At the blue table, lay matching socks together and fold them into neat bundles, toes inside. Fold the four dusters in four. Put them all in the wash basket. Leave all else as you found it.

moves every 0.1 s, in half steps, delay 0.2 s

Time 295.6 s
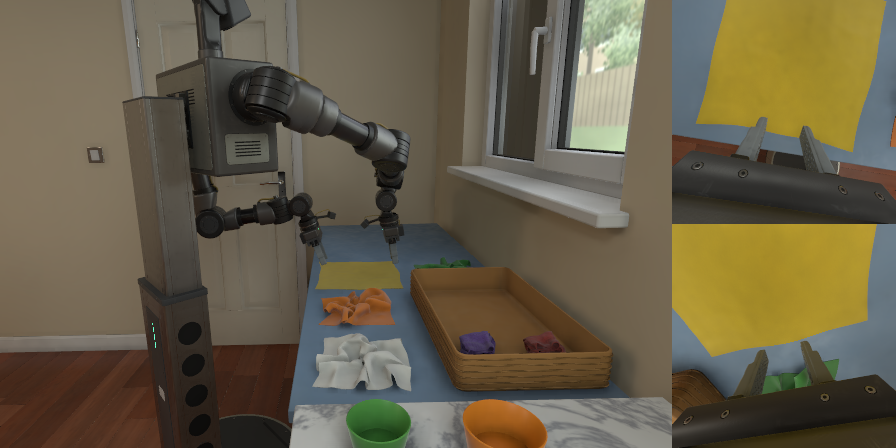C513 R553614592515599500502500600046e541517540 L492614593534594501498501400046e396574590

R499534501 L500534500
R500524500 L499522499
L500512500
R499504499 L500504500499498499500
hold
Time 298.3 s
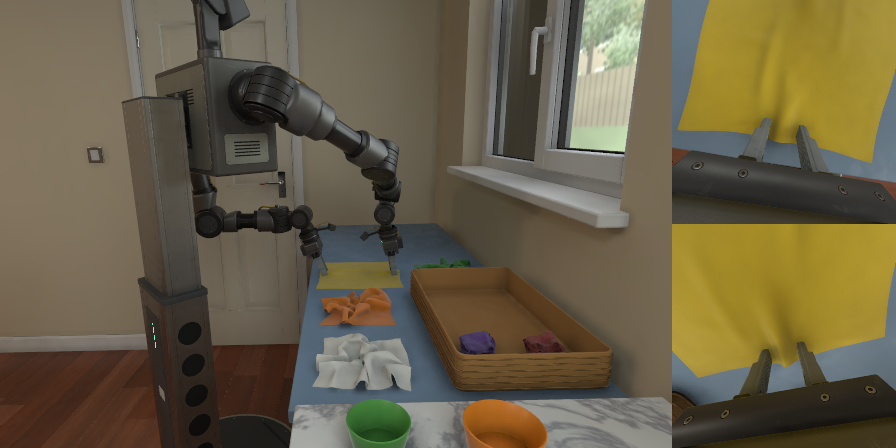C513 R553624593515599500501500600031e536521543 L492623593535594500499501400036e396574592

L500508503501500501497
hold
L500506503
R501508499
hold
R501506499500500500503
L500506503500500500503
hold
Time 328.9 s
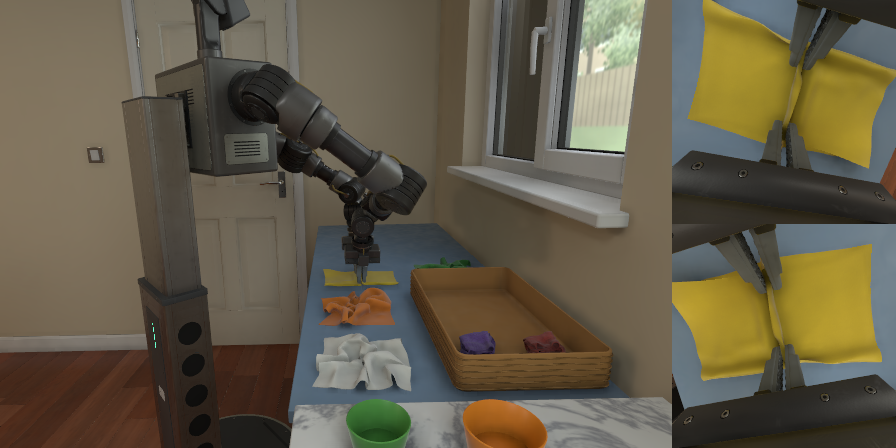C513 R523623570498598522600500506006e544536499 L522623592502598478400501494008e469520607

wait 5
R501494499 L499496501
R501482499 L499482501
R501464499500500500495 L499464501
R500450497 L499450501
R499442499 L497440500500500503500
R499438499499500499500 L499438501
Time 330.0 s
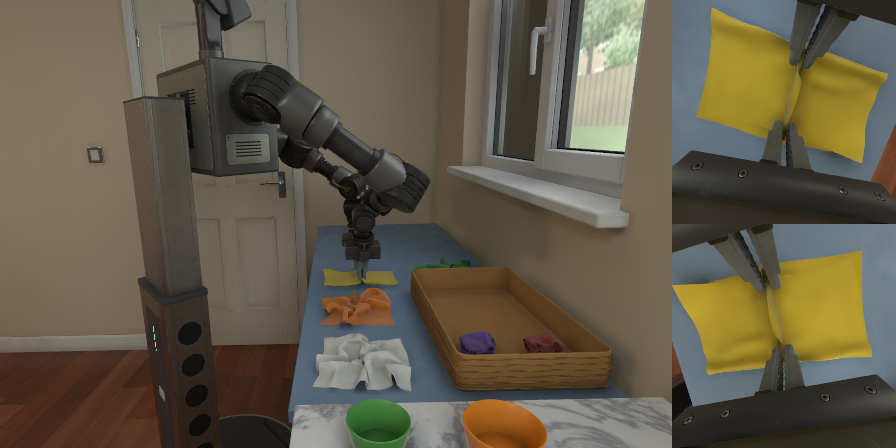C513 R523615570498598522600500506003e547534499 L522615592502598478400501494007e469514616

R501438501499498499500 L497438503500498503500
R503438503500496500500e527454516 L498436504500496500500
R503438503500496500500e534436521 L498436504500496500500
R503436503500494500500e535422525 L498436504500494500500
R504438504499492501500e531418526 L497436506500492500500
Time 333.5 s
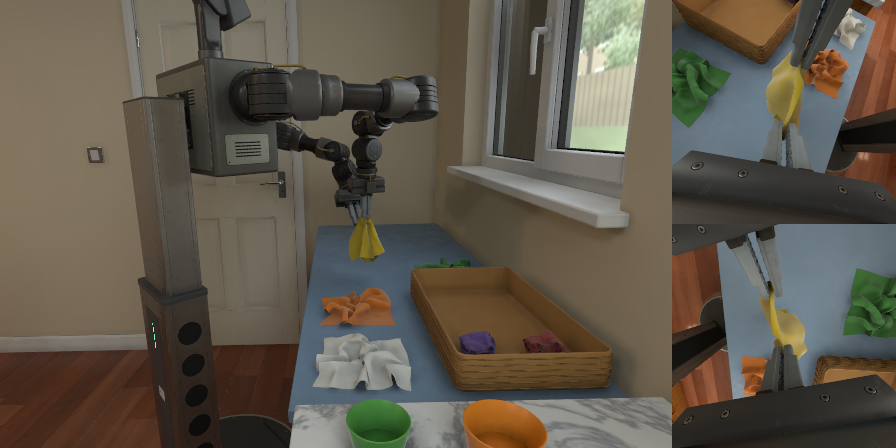C513 R527569576499600502595500530003e557480526 L522580594520574436405499470007e450506652

R499486501489500497500e484472532 L502506490473500490500
R500486503490500498500e484470529 L502504493476500492500e487528495
R499492501492500497500e488474522 L502506496480500494500
R500492503e490474518 L503502497487500495500
R499496499496498498500e491484514 L499506496492500497500
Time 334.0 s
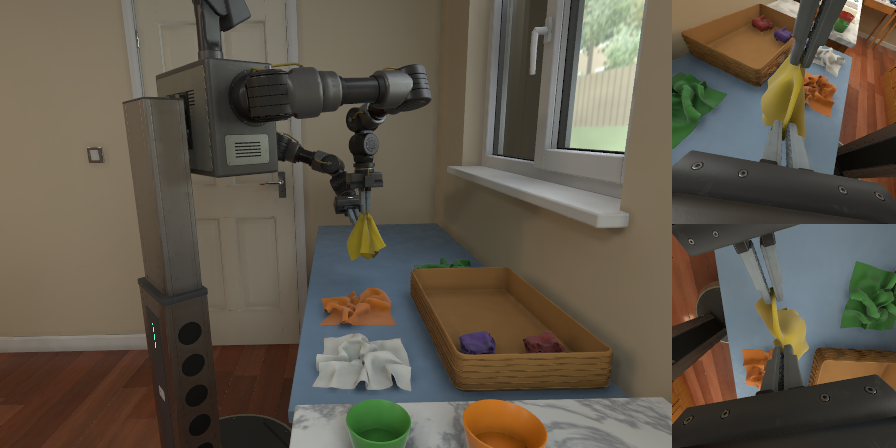C513 R527566577502600494595500530003e553472533 L523580592525556421405500470007e446515652

Re496488507
hold
hold
hold
L499502501
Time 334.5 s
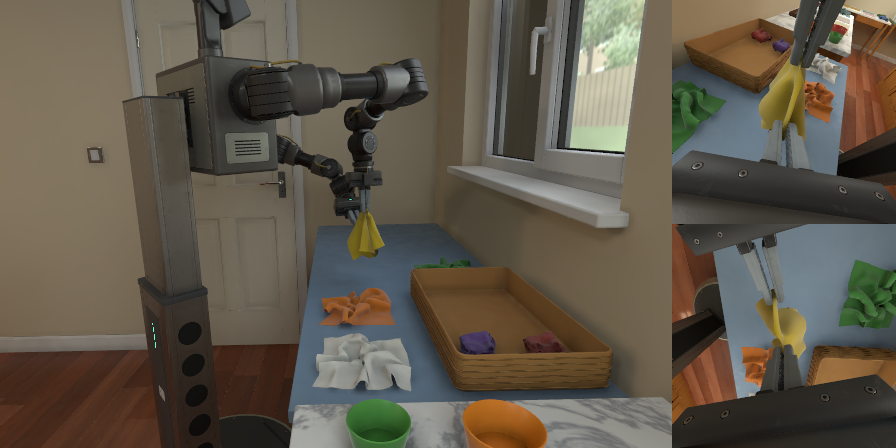C513 R527565577503600492595500530003e552470535 L523581591526552418405500470007e445516652

hold
hold
hold
hold
hold
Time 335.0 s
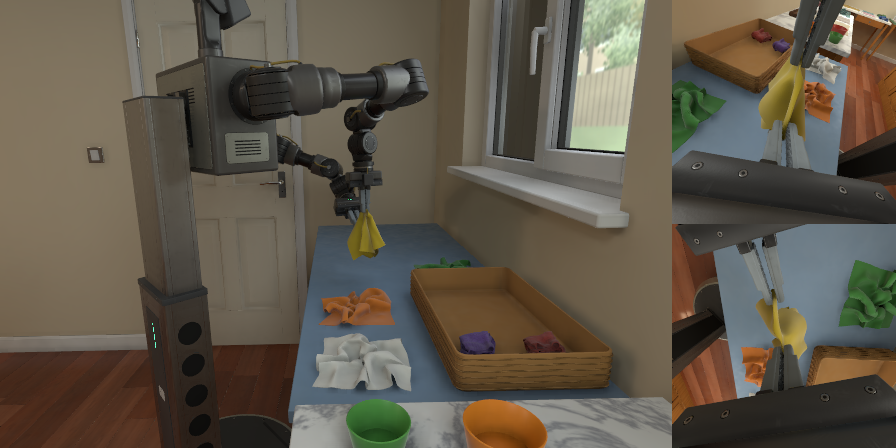C513 R527565577503600492595500530003e552470535 L523581591526552418405500470007e445516652

hold
hold
hold
hold
R500496500 L500502497494500500500
R500494500497500500500e494482506 L502504493487498498500
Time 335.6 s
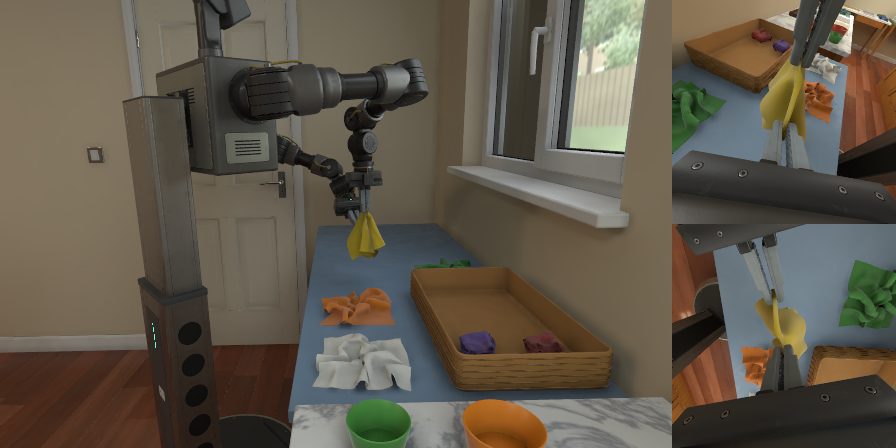C513 R527565577503600492595500530003e552470535 L523581591526552418405500470007e445516652

R499492501e488476514 L503504489482498495500
R499490501496500498500e488476514 L503504489478500494500
R500488503496500498500e490482513 L503502486476500492500
R499492501496500498500e491490511 L505504485476500492500
R499492501496500498500e493484510 L503502489480500494500
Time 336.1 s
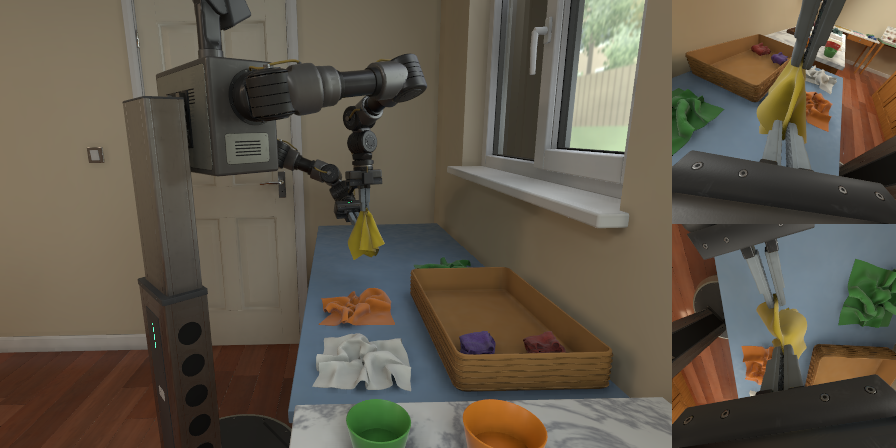C513 R527564577504599490595500530003e550466538 L523581589528538412405499470007e445523648

R500494500e491486511 L503504492486500497500
Re496488504
hold
hold
hold
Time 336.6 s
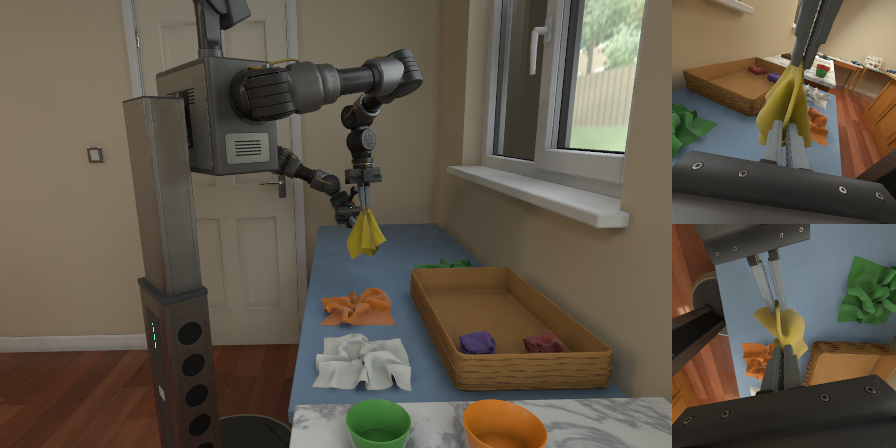C513 R527563577504599487595500530003e549464540 L524582587529525408405499470007e446526644

hold
hold
hold
hold
hold
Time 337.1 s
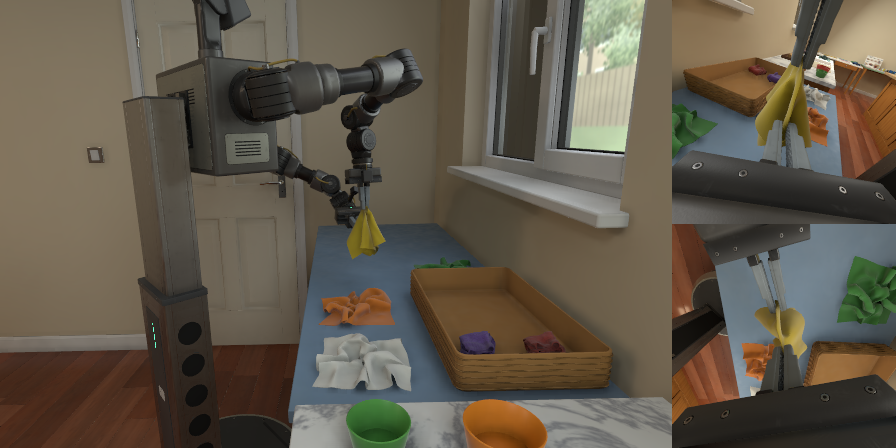C513 R527563577504599487595500530003e549464540 L524582587529525408405499470007e446526644

hold
hold
hold
hold
hold
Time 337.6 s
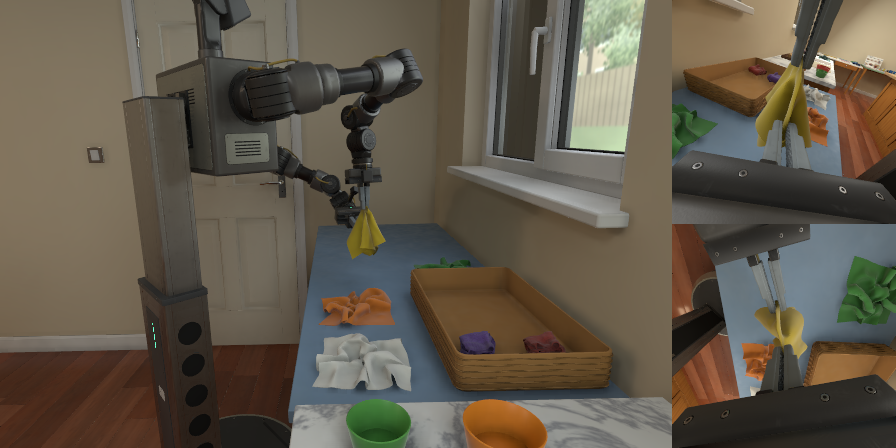C513 R527563577504599487595500530003e549464540 L524582587529525408405499470007e446526644

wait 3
L499502499500500500540
L500502497500500500540
L502504496501500501540
L502500493500500500530
L502500493
L502502493
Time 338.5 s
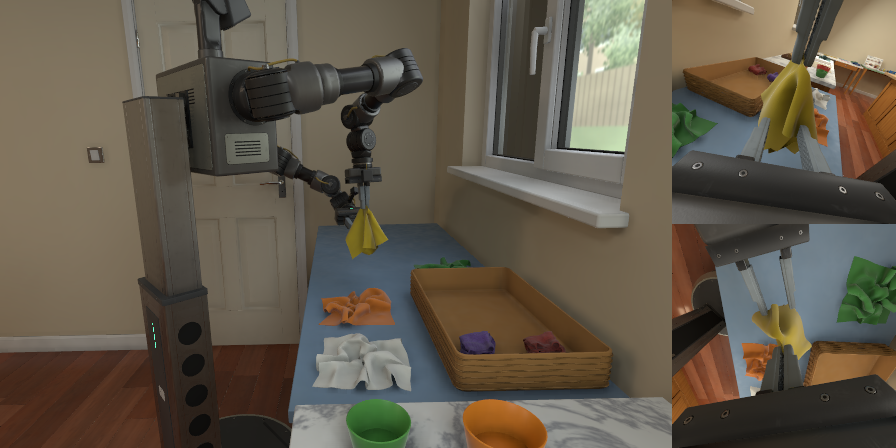C513 R527563577504599487595500530003e549463540 L524582586529525408405499470053e446527644

L502502493
hold
hold
hold
hold
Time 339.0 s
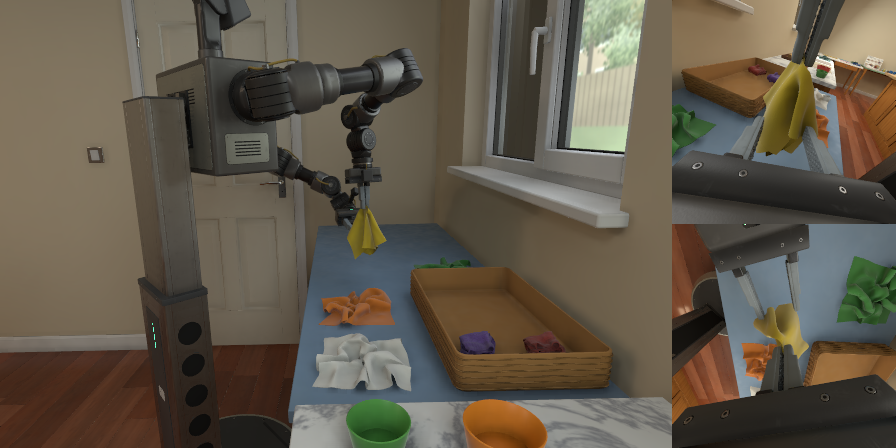C513 R527563577504599487595500530003e549463540 L525582585529525408405499470054e446527643

hold
hold
hold
hold
hold
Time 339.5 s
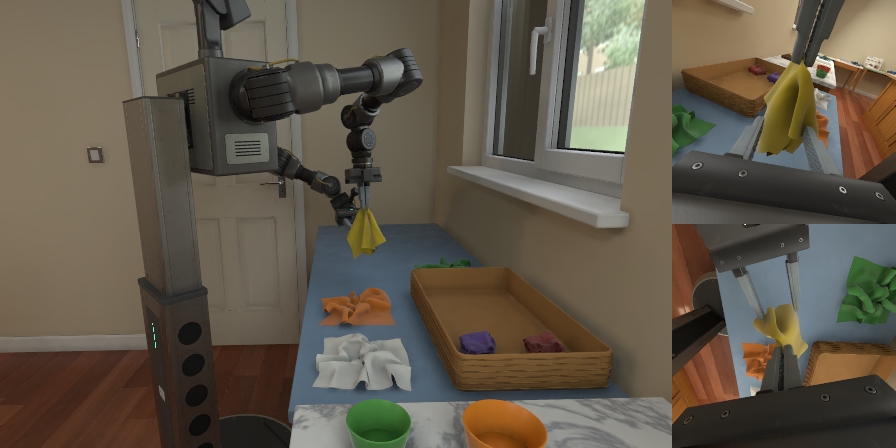C513 R527563577504599487595500530003e549463540 L525582585529525408405499470054e446527643

hold
hold
hold
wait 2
R501494499 L493498513500500500490
R503488497 L482498528
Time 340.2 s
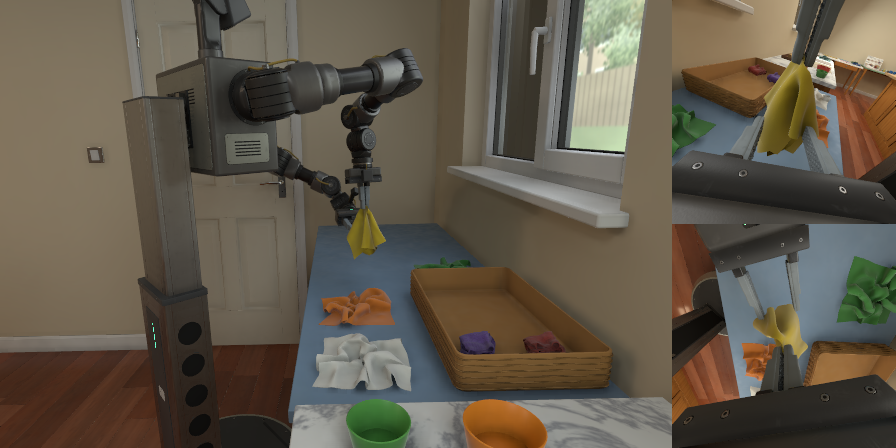C513 R527563577504599487595500530003e549463540 L525582585529525408405499470054e446527643

R504480496 L469498543
R504474493 L459498547500498500500
R504476493499504501500 L461502535499490499500
R504480493499512501500 L469506516497482497500
R506482494500516500500 L476508504494474494500
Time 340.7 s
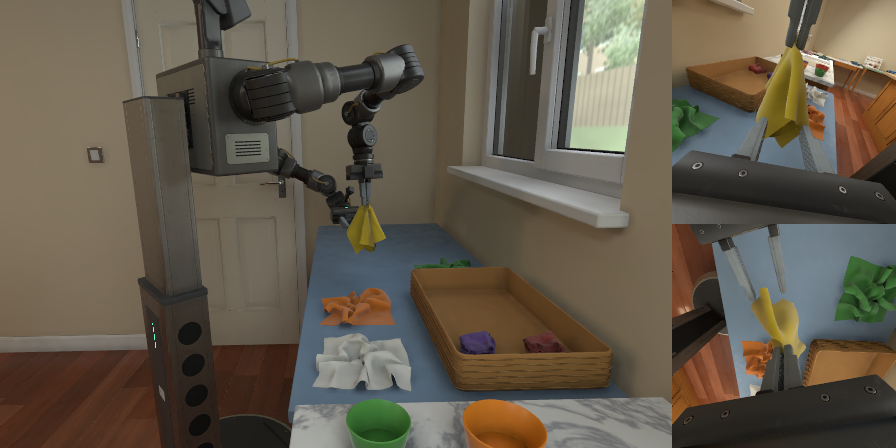C513 R528558576504599488595500530003e549460537 L518582594531525408405499468044e437528652

R504486496500518500500 L483506500493470493500
R503488497500518500500e499486496 L485508495493470496500
R503488497500518500500e496478496 L486508494493470496500
R504486496500518500500e496478496 L485510493493468493500
R504486496500518500500e497482494 L483510488493468493500
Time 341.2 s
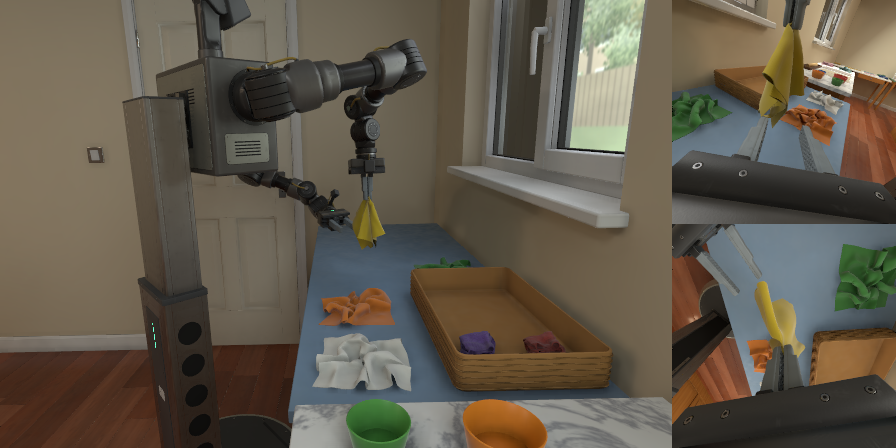C513 R529554575502599487599500514003e550456535 L512584594555518418417501444044e416541654

R506486497500518500500 L485508487493468493500
R503488497500518500500 L486508488494470494500
R503490497500518500500 L489508488493470496500
R503490497500520500500 L492506489493468493500
R504490499500522500500 L492508483493468493500
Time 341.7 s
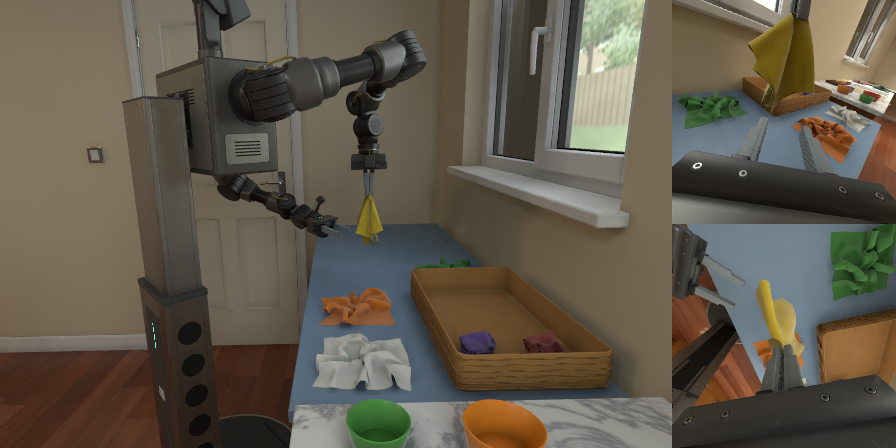C513 R530551575500599487600500499003e550454533 L509586591574512434433501425044e398553648

R501490499500526500500 L493508479496468493500e460538450
R501490499500528500500 L498506477496468493500
R501490499500528500500 L502504476496468493500
R501492499500528500500 L506504475496468493500
R501494499499528499500 L508504476499470493500
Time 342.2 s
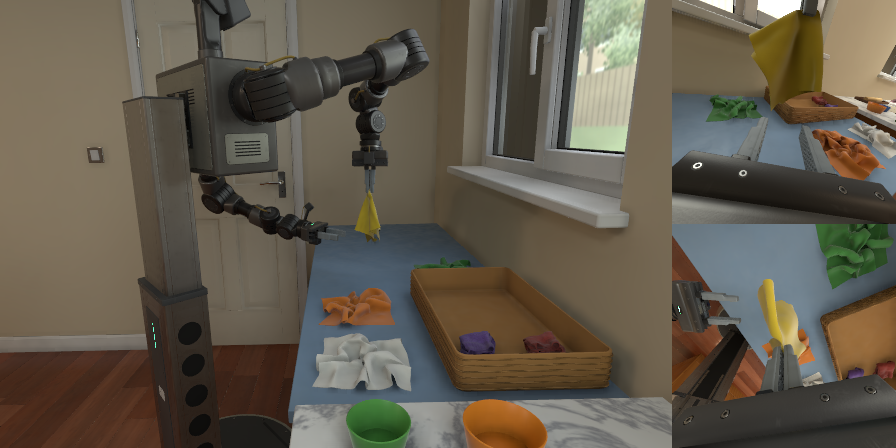C513 R531549574497599487597500477003e551454531 L508588587590504457457501410044e388563633

R500496500500526500500 L506504478499472493500
R499496501500522500500 L505502482499476496500
R500496500500516500500 L503500486499482496500
R500496500500510500500 L503500489500488497500
R500498500500506500500 L502502496499494499500
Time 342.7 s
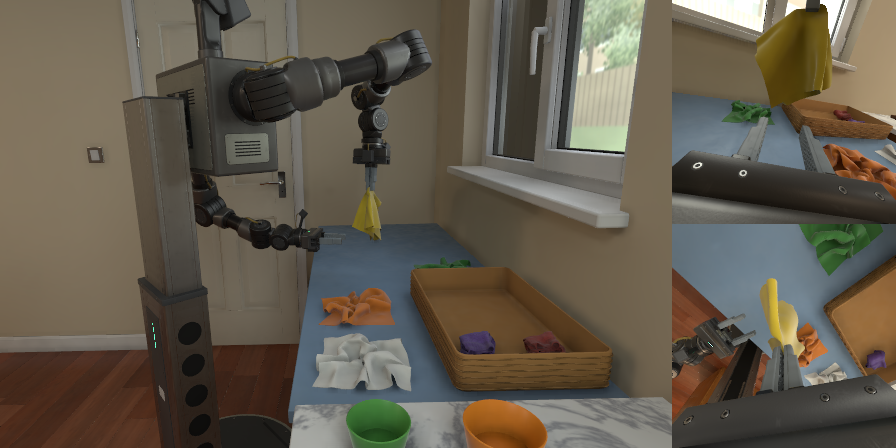C513 R531547574494599488590500456003e552454529 L509589581598498480480501402044e385570616

L501500499
hold
hold
hold
hold
hold
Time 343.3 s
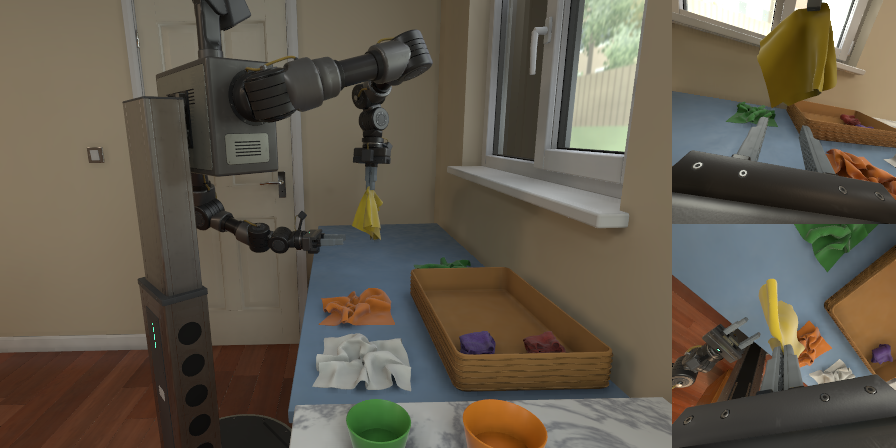C513 R531547574494599488588500453003e552454529 L510589580599497484484500401044e385571614

hold
hold
hold
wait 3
R500500500500496500500 L501500501500504500500
R500500500500490500500 L506500503500510500500
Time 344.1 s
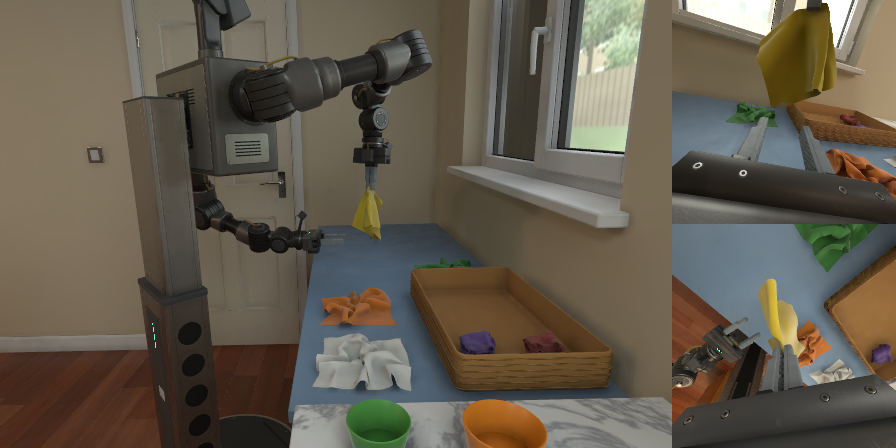C513 R531547574494599488588500453003e552454529 L510589580599497484484500401044e385571614

R500500500500486500500e494490506 L511500506500516500500
R500500500500482500500 L514500506500518500500
R499500501500478500500 L515500507500522500500
R500498500500476500500 L515500507500524500500
R500498500500476500500 L515498510500524500500
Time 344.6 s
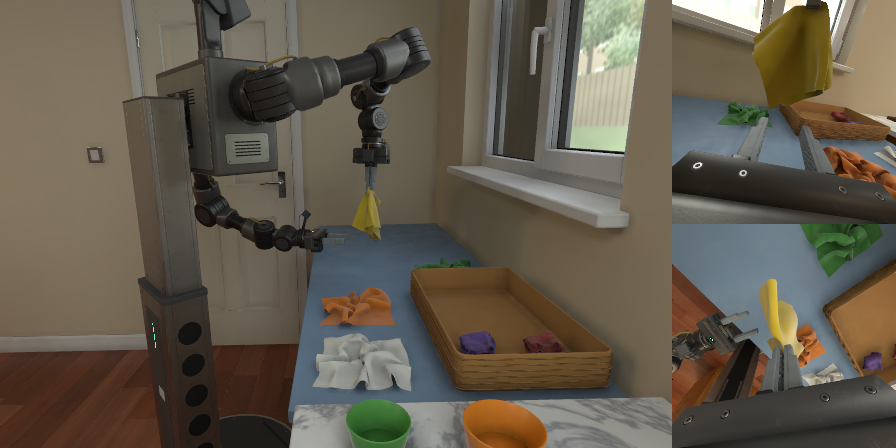C513 R531547574496599487595500468003e551453530 L513589582595497468468500405044e390568622

R499500499500476500500 L515500507501524501500
R499500499500476500500 L515500507501524501500
R500500500500474500500 L515500507500524500500
R500500500500474500500 L514500509500524500500
R500500500500476500500 L515498507500524500500
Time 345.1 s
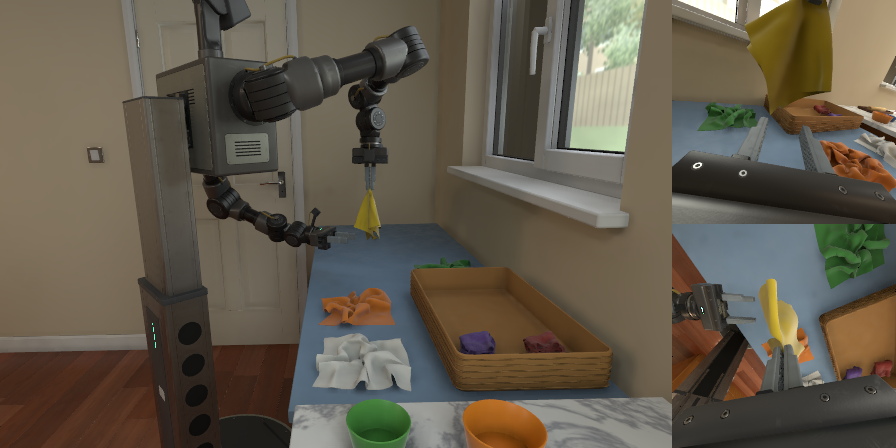C513 R531547574499599487599500488003e550452531 L516589584587497451451500413044e399563632

R500498500500476500500 L517498509500524500500
R500500500500476500500 L515500507500524500500
R500500500500478500500 L513500507500522500500
R500500500500482500500 L510500507501518501500
R500498500500486500500 L507498504501512501500
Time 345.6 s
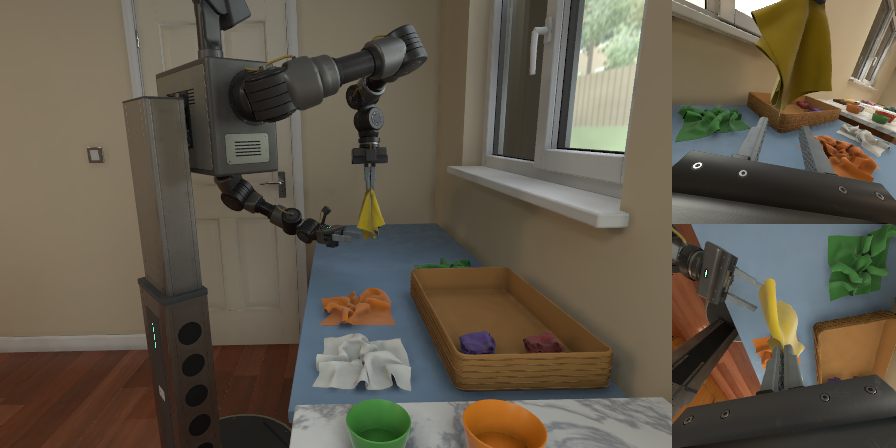C513 R531547574502599487599500510003e549451532 L520589586574497433433500426044e411556638

R499500499500490500500e496490501 L504498504500508500500
R499500499e496492501
L500500500500502500500
hold
hold
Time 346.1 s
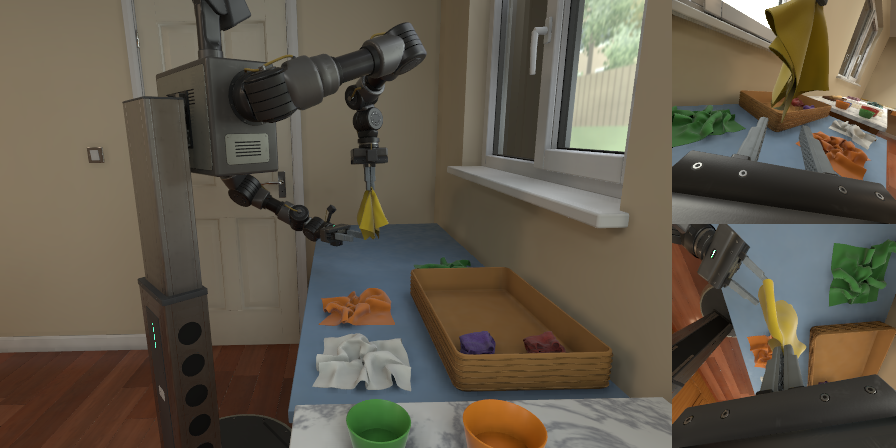C513 R531547574502599487599500516003e549450533 L521589587570497429429500430044e416554639

hold
hold
hold
hold
hold
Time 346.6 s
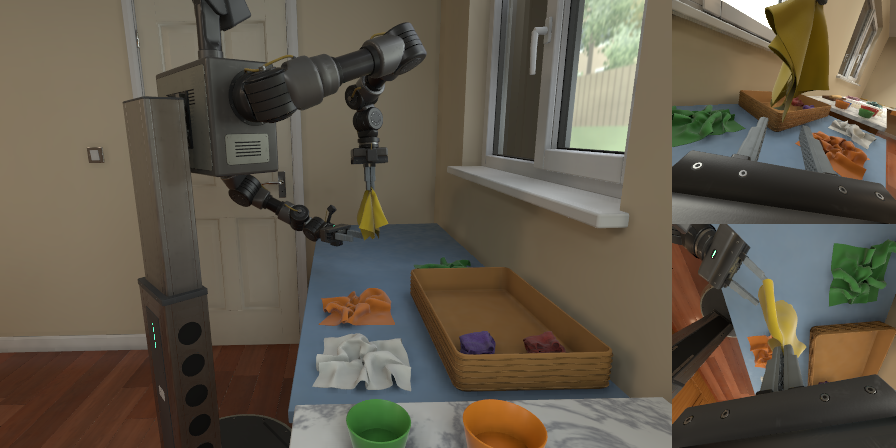C513 R531547574502599487599500516003e549449533 L521589587570497429429500430044e416554639

hold
hold
hold
hold
hold
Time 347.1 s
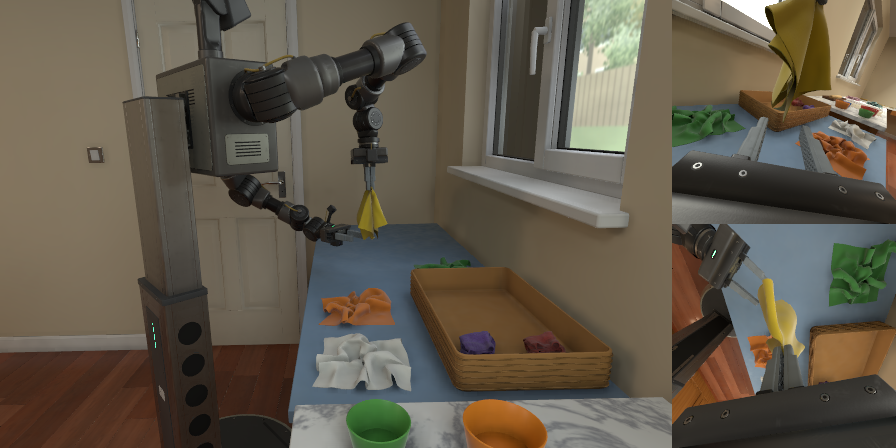C513 R531547574502599487599500516003e549449533 L521589587570497429429500430044e416554639

hold
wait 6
L504498496500500500484
L510498490
L516498485
L519498482
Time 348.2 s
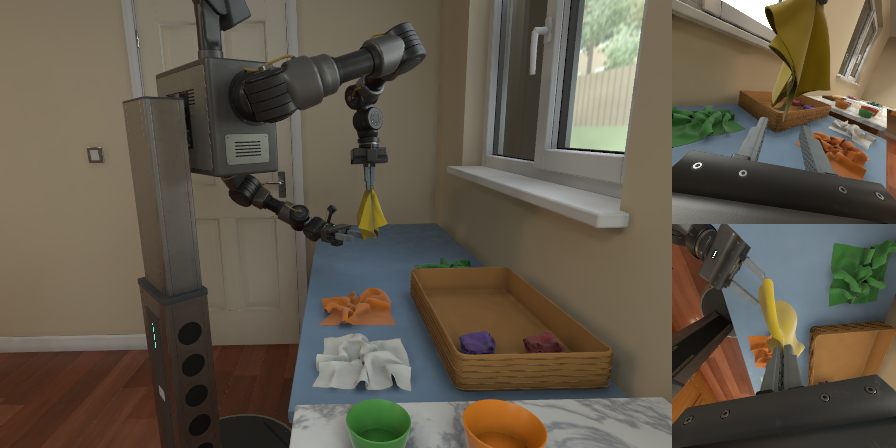C513 R531547574502599487599500516003e549449533 L522589586570497429429500430042e417554639

L519496479
L520498481
L520498481
L519498482
L515498483
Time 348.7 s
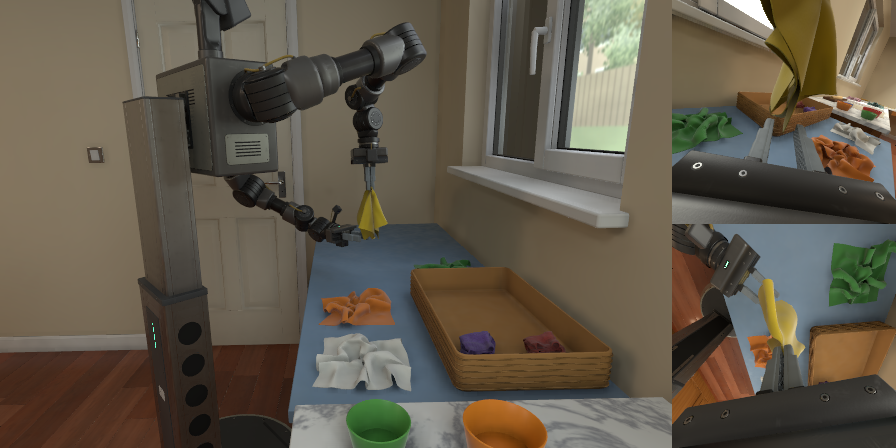C513 R531547574502599487599500516003e549449533 L527588581570497429429500430028e422554635

L512498489
hold
hold
hold
hold
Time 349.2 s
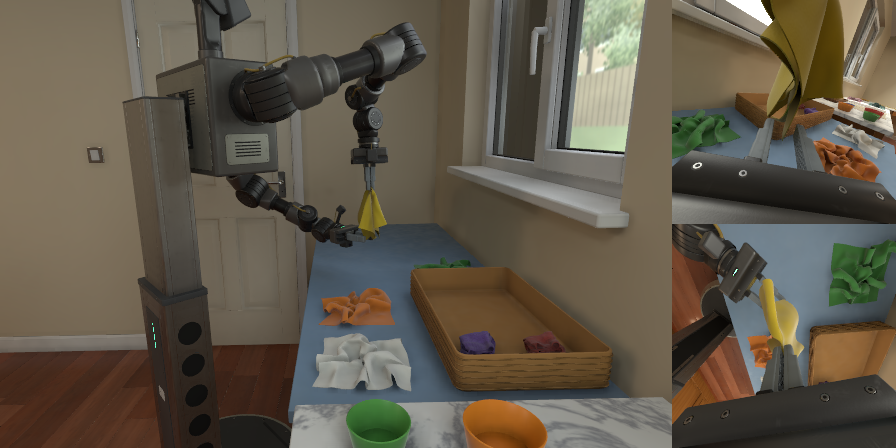C513 R531547574502599487599500516003e549449533 L530588579570497429429500430028e424554633

hold
hold
L500500500500500500471
hold
hold
hold
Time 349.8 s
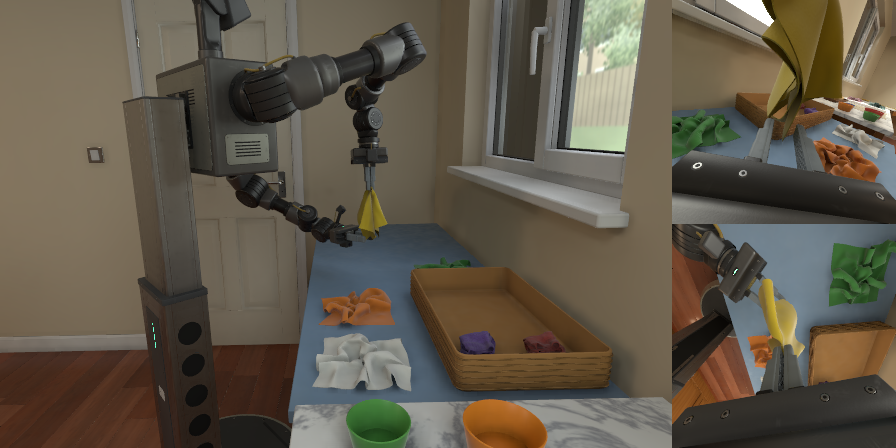C513 R531547574502599487599500516003e549449533 L530588579570497429429500430015e424554633

hold
hold
hold
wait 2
R500504497 L496494507506504503500
R500508497 L490488515510506507500
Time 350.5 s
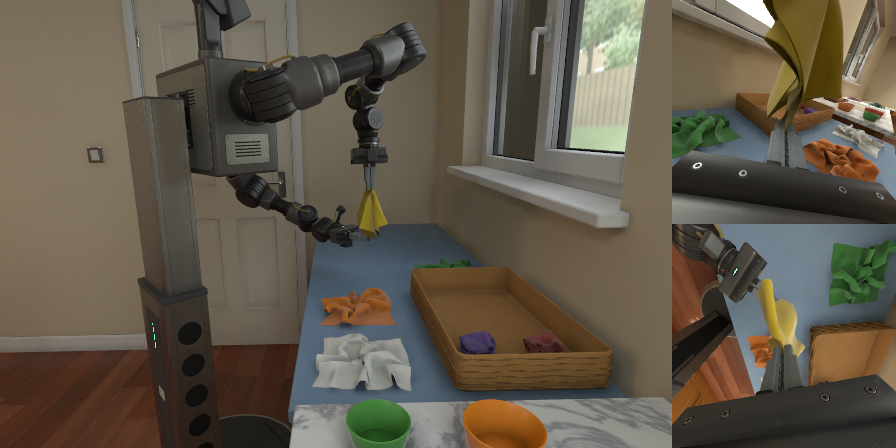C513 R531547574502599487599500516003e549449533 L530588579570497429429500430002e424554633

R500512497 L484482529514510512500
R500516497 L478478535517514515500
R499520496 L476472542521516516500
R499522496 L476470542522516517500e507432571
R500524494 L477468539522518517500
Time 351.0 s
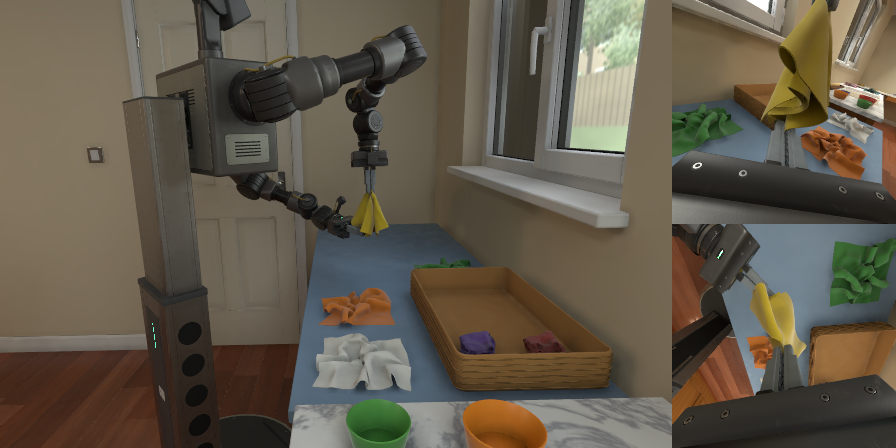C513 R531550573502599487599500516003e549452533 L526583586563514424423501437002e423545646

R502524493 L479464536524518519500
R500524494506500500500 L482466531525516518500
R499522496510502502500 L485464525527516516500
R500520497513504502500 L488464520528516515500
R500520494513504502500 L493462518527514513500
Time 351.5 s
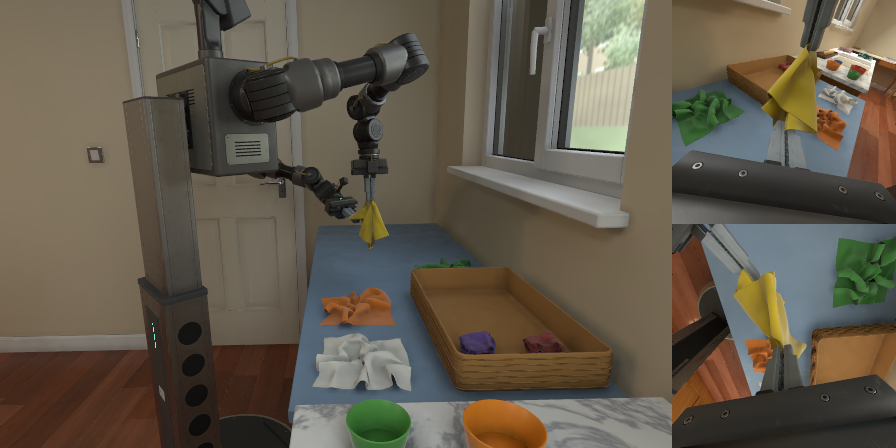C513 R531557572502600491599500515003e552457531 L520573595546542422414501449002e427526660

R500522494514504503500 L493462515527514513500
R500524494514504503500 L493458515528514515500
R500524494513504502500 L493458515528514515500
R500522494513504502500 L493460515527514513500
R499520496513504502500 L493464515525514512500
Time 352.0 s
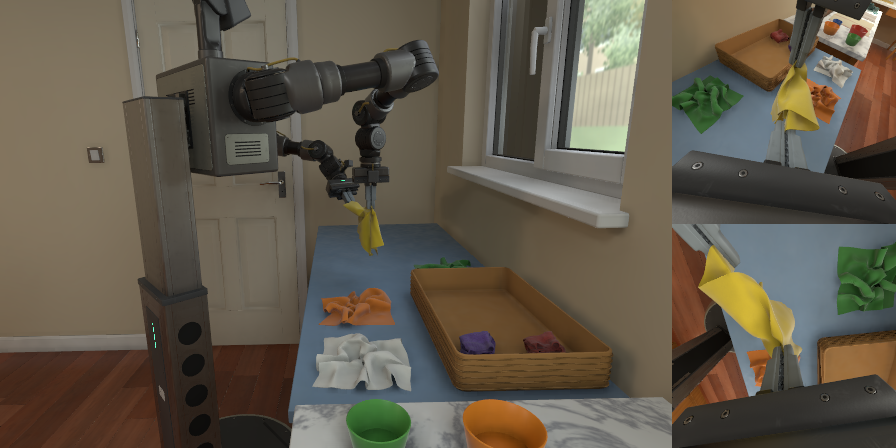C513 R531563571500600502599500512003e556463523 L518564599532563430409501459002e436507664

R499516496510504502500 L494468514521512510500
R500512497506502500500 L496476510515508507500
R501508499503502500500 L497484506510504504500
R497504500503500500500 L497494503506502503500
L499498501501502501500
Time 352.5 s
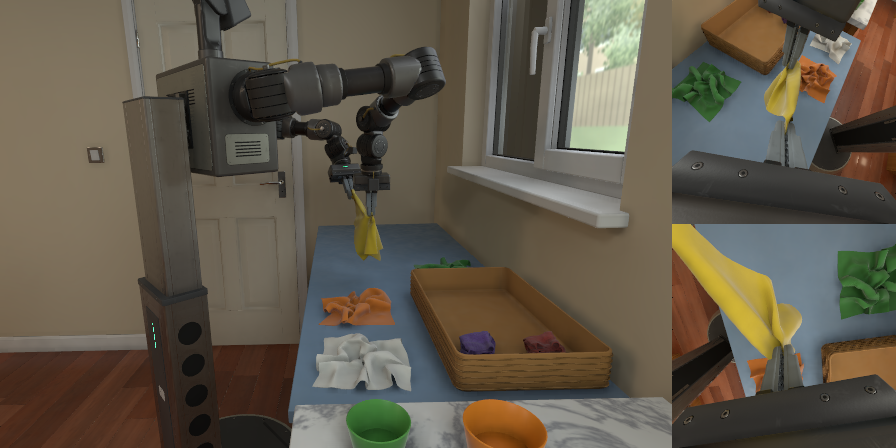C513 R531567570499600509600500509003e559467519 L517557602522576439406500467002e443494663

R500500500
hold
hold
R497500494503502500540 L499490501503502500500
R496502490508504500540 L497480503507504502500
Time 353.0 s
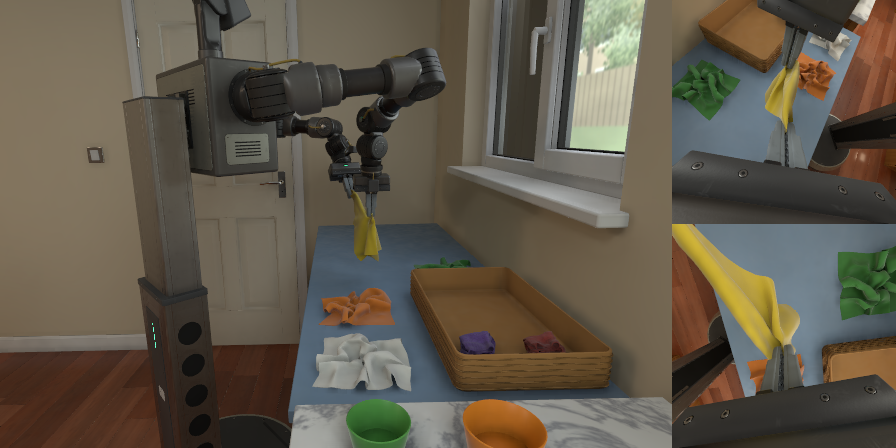C513 R531567570499600510600500509003e559467518 L517557603521577439405500468002e443493662

R495506480513504502540e511506462 L494468503511506503500
R495508474517506500540e512512452 L494462503514508503500
R495508472518508499537 L494456503515510505500
R494508470520508500500 L493454504518512505500
R494508470521508502500 L493452507518512505500
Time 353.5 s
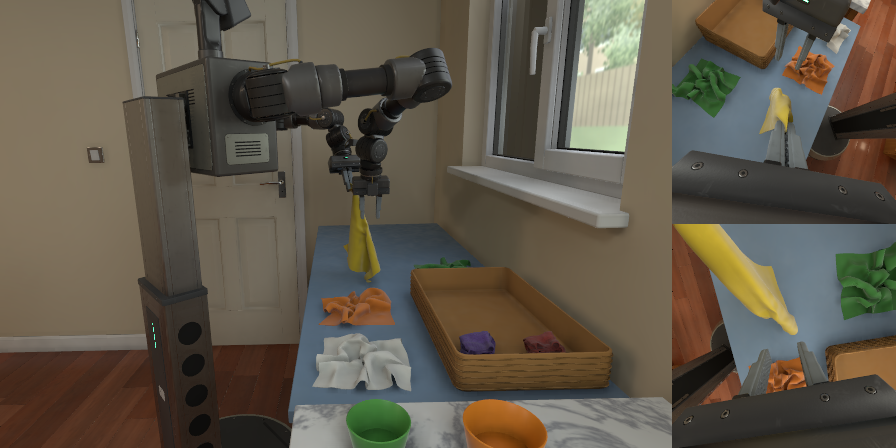C513 R530569565500597523600499503057e562470508 L516548604515584448403501474002e446484661

R494508470520506500500 L493454507518510505500
R494508470521508499500 L493452507518510505500e517434478
R492510472523508500500 L491452505518510505500e516436476
R494508473520506500500 L494456506515510505500e515442475
R496506476514504500500 L494466503513508505500e510446476
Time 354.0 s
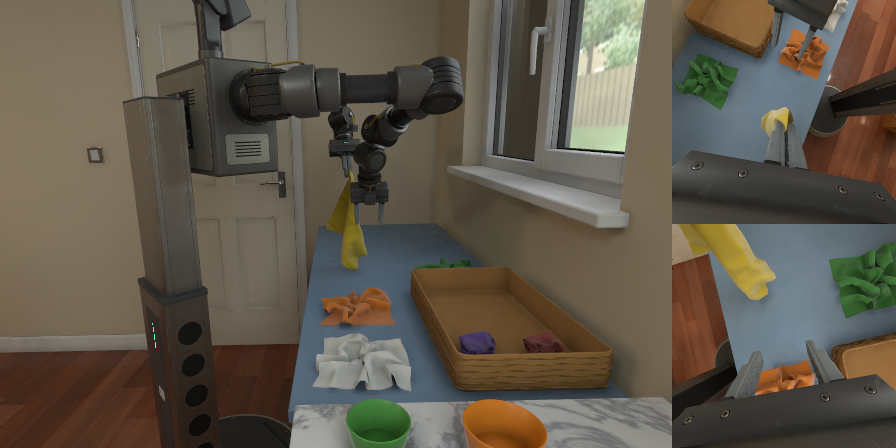C513 R528571557502591541600500496060e564479488 L514535606507592461401501483002e451468656

R496504484511504500500 L497476503508506503500e508452479
R497502491508504500500 L497482506507504502500e502466487
L498490504e502482493
hold
R500500500
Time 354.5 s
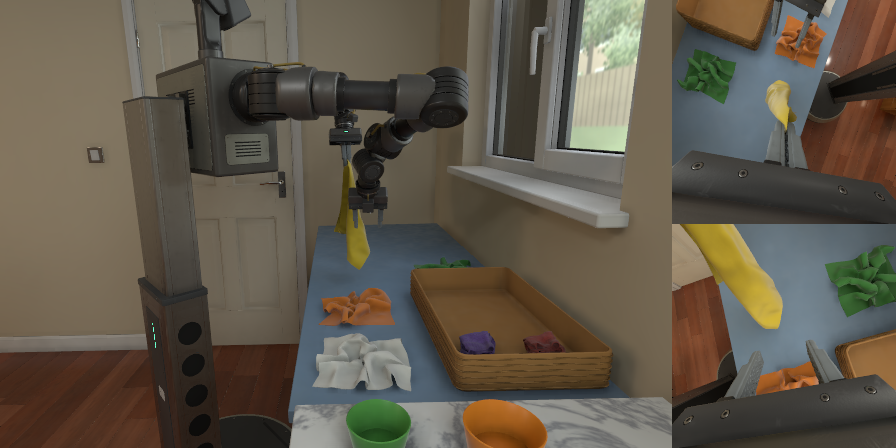C513 R527572554503588548600500494060e563484476 L513530606504594467401500487002e453457652

hold
hold
hold
hold
hold
